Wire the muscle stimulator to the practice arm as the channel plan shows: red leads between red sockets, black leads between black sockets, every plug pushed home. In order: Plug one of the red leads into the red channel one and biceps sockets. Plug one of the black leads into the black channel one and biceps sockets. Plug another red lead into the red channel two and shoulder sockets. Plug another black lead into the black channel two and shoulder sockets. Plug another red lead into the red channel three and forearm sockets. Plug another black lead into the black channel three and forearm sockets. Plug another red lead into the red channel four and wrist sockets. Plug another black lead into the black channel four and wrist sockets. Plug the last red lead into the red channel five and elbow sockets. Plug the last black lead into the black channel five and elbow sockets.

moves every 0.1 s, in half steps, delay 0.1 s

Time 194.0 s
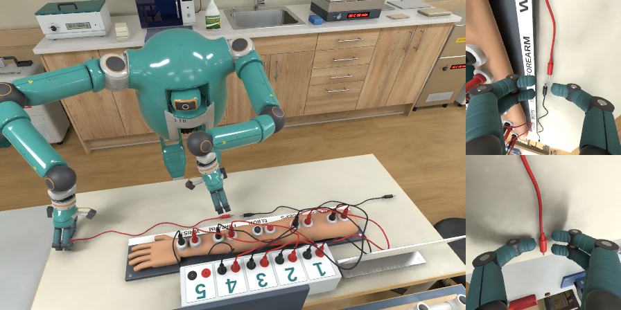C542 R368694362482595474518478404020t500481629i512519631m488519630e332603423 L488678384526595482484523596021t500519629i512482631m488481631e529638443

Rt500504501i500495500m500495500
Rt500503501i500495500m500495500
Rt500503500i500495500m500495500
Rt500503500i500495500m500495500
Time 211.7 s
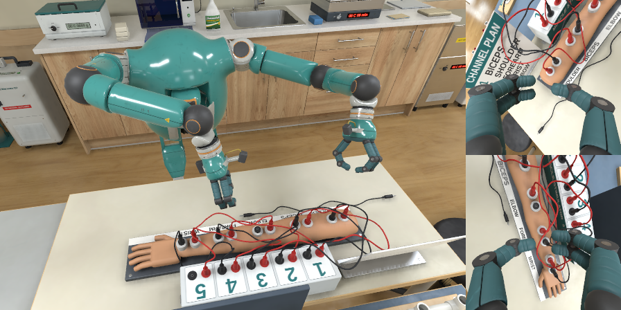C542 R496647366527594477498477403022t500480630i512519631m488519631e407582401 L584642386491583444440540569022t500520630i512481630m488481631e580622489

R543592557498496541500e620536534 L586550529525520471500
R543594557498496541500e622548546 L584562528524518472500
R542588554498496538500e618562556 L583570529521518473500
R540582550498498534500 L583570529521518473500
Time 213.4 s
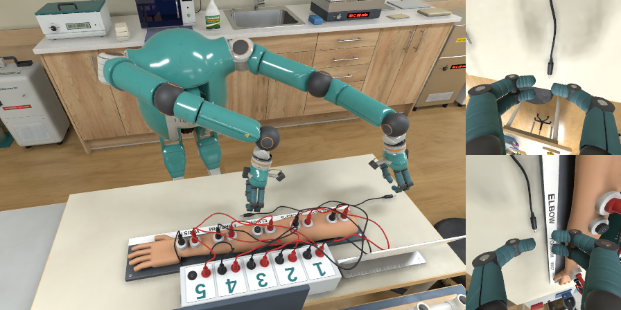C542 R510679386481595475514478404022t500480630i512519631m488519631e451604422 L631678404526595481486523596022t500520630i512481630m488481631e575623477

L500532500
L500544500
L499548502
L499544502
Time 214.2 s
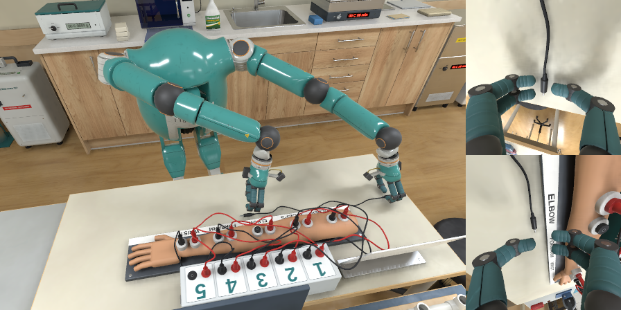C542 R510679386481595475514478404022t500480630i512519631m488519631e451604422 L631692404526595481486523596022t500520630i512481630m488481631e572629476

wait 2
L500502500
L500504500
L501506498t500497500i500502500m500503500
Lt500495500i500505500m500505500
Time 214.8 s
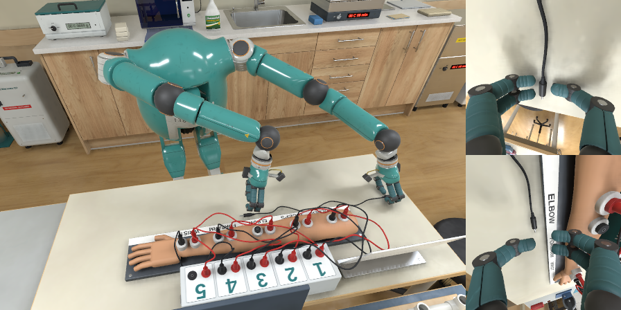C542 R509679386481595475514478404022t500480630i512519631m488519631e451604422 L631693404526595481486523596021t500519629i512481630m488481631e572630475

L501506498m500505500
Lt500497501i500505500m500505500
Lt500497501i500505500m500505500
L499504497499500502500i500505500m500505500
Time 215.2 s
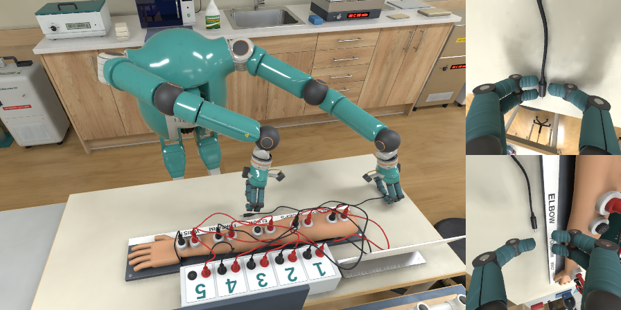C542 R509679386481595475514478404022t500480630i512519631m488519631e451604422 L631694404526595482486522596012t500515629i512486630m488486631e571630474

Lt500497500i500505500m500505500
Lt500499500i500505500m500500499
L500506500t500501500i500501500m500501499
L500508500t500496497i500503497m500505497
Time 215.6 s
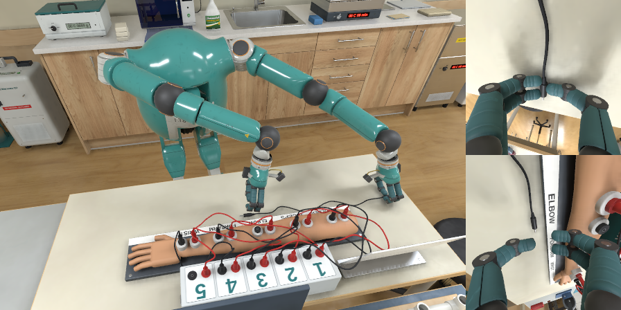C542 R509679386481595475514478404022t500480630i512519631m488519631e451604422 L631694404525595481486523596006t500513629i512490631m488489631e571630474

L500508500t500491494i500508494m500509495
L500510500t500486491i500512492m500513492
Lm500514493
L500510500
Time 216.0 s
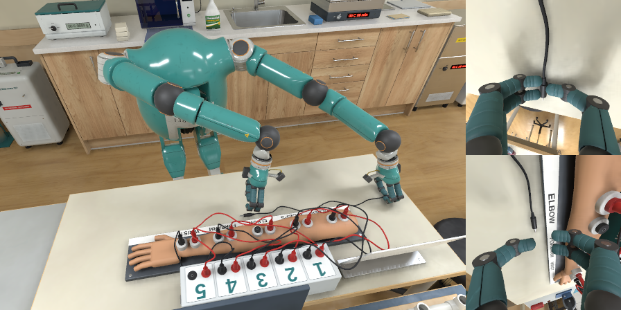C542 R509678386481595475514478404022t500480630i512519631m488519631e451604422 L631694404525595481486523596006t500512628i512490630m488489630e571630474

hold
hold
L501512498
hold
hold
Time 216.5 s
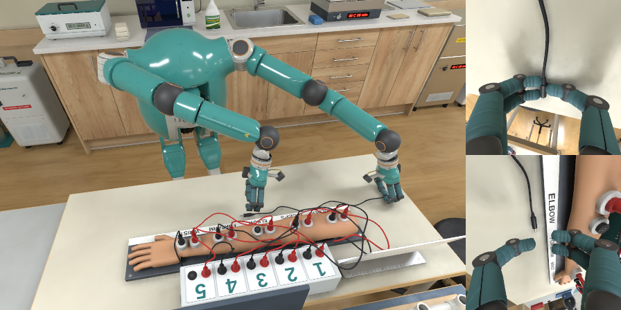C542 R509678386481595475514478404022t500480630i512519631m488519631e451604422 L631694404525595481486523596005t500512628i512490630m488489630e571630473

L500502500
L499492502
L498474508500498500500
L492458521500496500500
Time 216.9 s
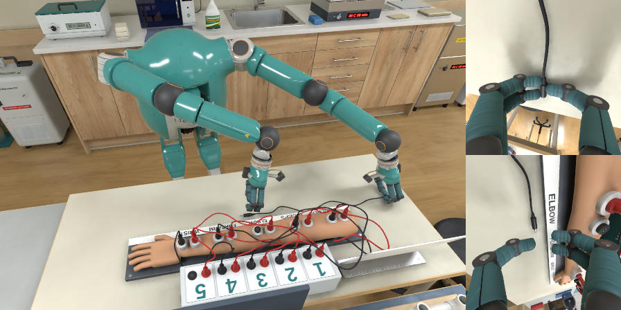C542 R510679386481595475514478404022t500480630i512519631m488519631e451605422 L631693404525595482486522596005t500512628i512491631m488489631e571630474

L483456543500494500500
L473462563500492500500
L466468582500490500500
L459472597499488502500
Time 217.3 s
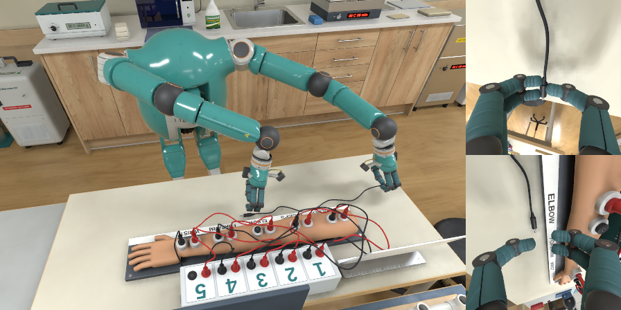C542 R510678386481595475514478404022t500480630i512519631m488519631e451604422 L628685412527595483482523596005t500512629i512491631m488489631e579628490

R502502501 L457474605501488503500
R503502502500496500500 L455472608501486503500e518426612
R507502507500488500500 L456472607499486502500e507400603
R512500512500478500500e499496497 L456474607500486500500e492374589
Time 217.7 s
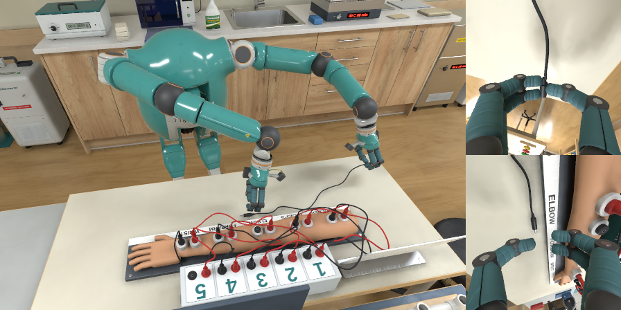C542 R510679386481595475516478404022t500480630i512519631m488519631e452604422 L617679437528595485472523593005t500512629i512491631m488489631e585612521

R517500518500468500500e497486498 L465476600502488501500e474350562
R521504522500458500500e498484496 L474480592501490503500e455336524
R523504524500456500500e497486493 L495486574501492503500
R522500521500460500500e499488497 L513488555
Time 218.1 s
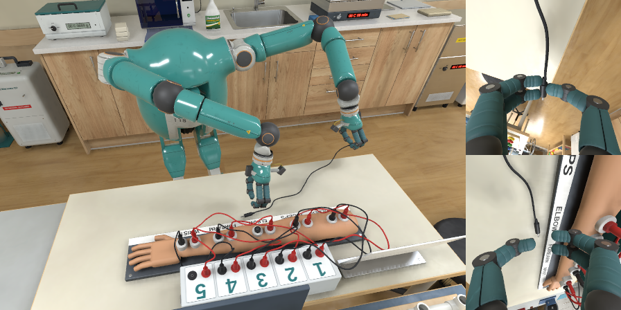C542 R514679389487595471536478410022t500480630i512519631m488519631e451602422 L611675456530595488465523591005t500512629i512491631m488489631e580587529

R517504515500470500500 L522496537501498503500
R513502510500482500500 L522498521
R507500504500490500500 L515500509
hold
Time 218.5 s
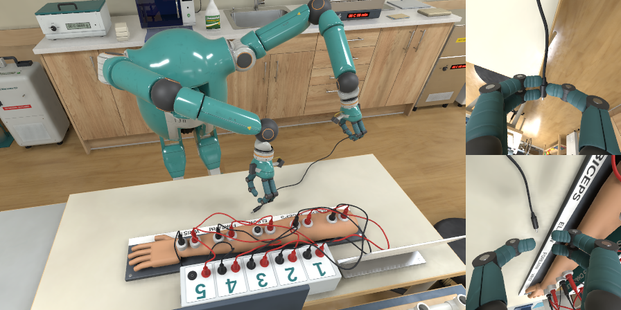C542 R517679393494595469556477420022t500480630i512519631m488519631e450600421 L614673464529595488463522590005t500512629i512491631m488489631e575575528

hold
hold
R501514503500498500500
R501528505502496501500
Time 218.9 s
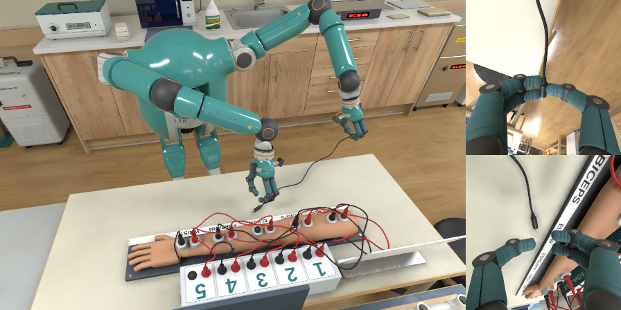C542 R518679393495595469557477421022t500480630i512519631m488519631e450600421 L615673465529595488463522590005t500512629i512491631m488489631e575575528

R502544508503494499500
R505554508501492498500
R503550507500492500500
R501538505 Lt500487492i500513491m500514491
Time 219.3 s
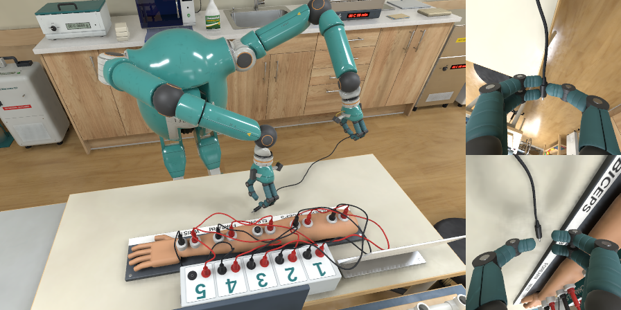C542 R518688394496595469561478424022t500480630i512519631m488519631e451606421 L615673465529595489463522590005t500512629i512491631m488489631e575575528

R501524503
R501516503
R500508500
hold
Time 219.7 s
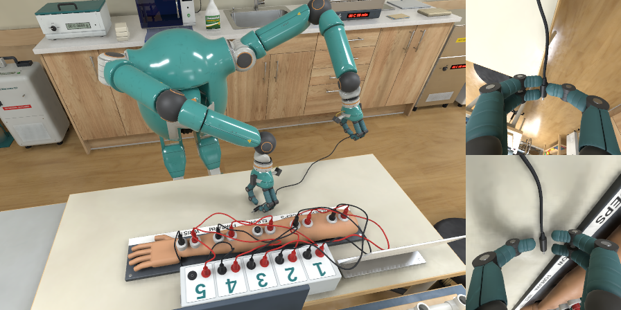C542 R519694395496595469562478425022t500480630i512519631m488519631e452610422 L615673465529595489463522590005t500513629i512491630m488490631e575575528

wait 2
R500502500
R500506500
R501506498t500505500i500495500m500495500
Rt500504501
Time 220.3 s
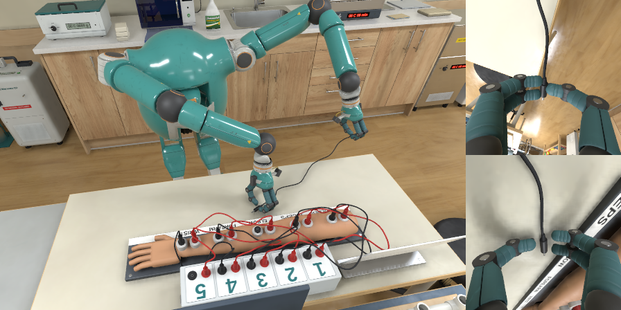C542 R519694395496595469562478425021t500481629i512519631m488519631e452611422 L615673465529595488463522590005t500513629i512491630m488490631e575575528

Ri500495500m500495500
Rt500503500i500495500m500495500
Rt500503500i500495500m500495500 L500500500
Rt500503500i500495500m500495500
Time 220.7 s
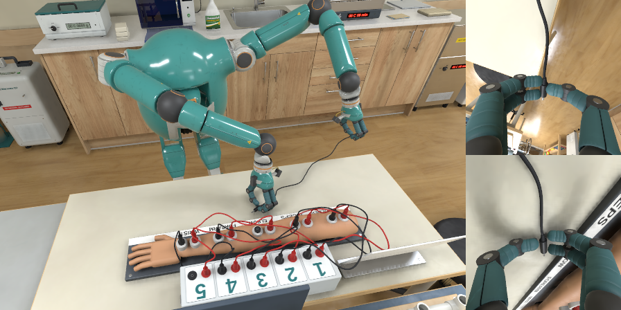C542 R519695395496595470562478425010t500485629i512513631m488513631e452611423 L615673465529595489463522590005t500513629i512491630m488490631e575575528

Rt500503500i500495500m500495500
R498504499t500503500i500495500m500498500
R498506499t500499500i500499499m500499499
Rt500505497i500495497m500494497
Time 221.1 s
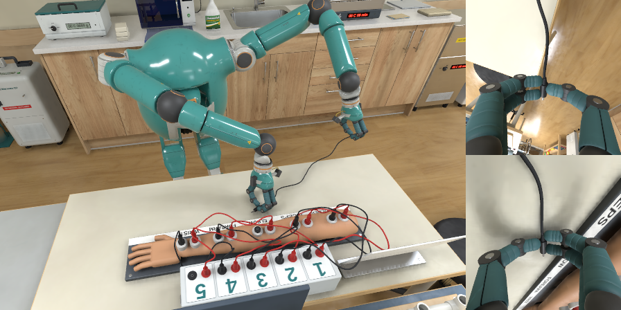C542 R519695395497595469562478425005t500487629i512509631m488510632e452611423 L615673465529595488463522590005t500513629i512491630m488490631e575575528

R498508499t500511493i500490494m500489494
R498508499t500515490i500487492m500486491
Rt500515491
R499510497m500485492
